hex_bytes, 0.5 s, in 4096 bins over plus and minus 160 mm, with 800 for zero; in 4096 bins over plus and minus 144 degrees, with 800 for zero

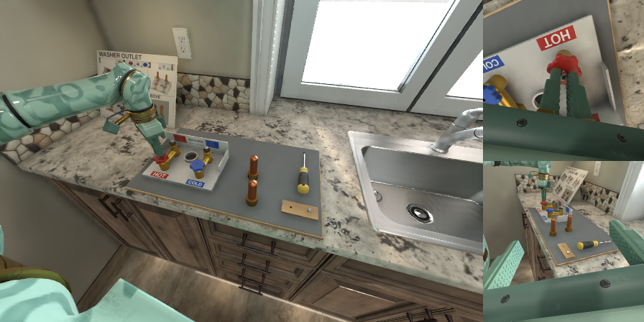R 376 205 63, -77 7 64, 59 -31 75, 110. L -262 372 432, 0 100 0, -65 0 76, 9. Base. Camera 471, 0 69 72, 100 0 0

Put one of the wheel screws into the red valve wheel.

8008008008008008000007FA80782F800800800FFF800800800
